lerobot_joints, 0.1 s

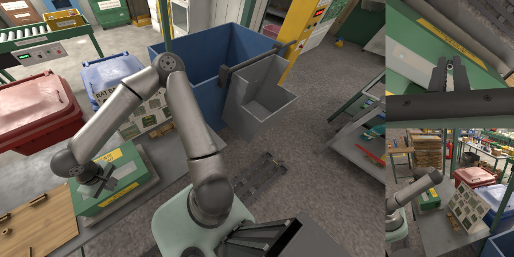R joints 18 57 88 128 -61 70 -117, 297 273 141, -3 -2 -100, -65 76 0, 9. Torso joints 528. Base. Camera -8 107 722, 48 -34 -80, -58 -82 0
{"j1.pos": 17.9, "j2.pos": 56.9, "j3.pos": 88.2, "j4.pos": 127.6, "j5.pos": -61.5, "j6.pos": 70.1, "j7.pos": -117.0, "grip.pos": 8, "t1.pos": 527.5, "forward.pos": 0.0, "left.pos": 0.0, "turn_left.pos": 0.0}

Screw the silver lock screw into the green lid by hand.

{"j1.pos": 17.8, "j2.pos": 56.8, "j3.pos": 88.1, "j4.pos": 127.7, "j5.pos": -61.5, "j6.pos": 70.3, "j7.pos": -117.3, "grip.pos": 5, "t1.pos": 527.6, "forward.pos": 0.0, "left.pos": 0.0, "turn_left.pos": 0.0}
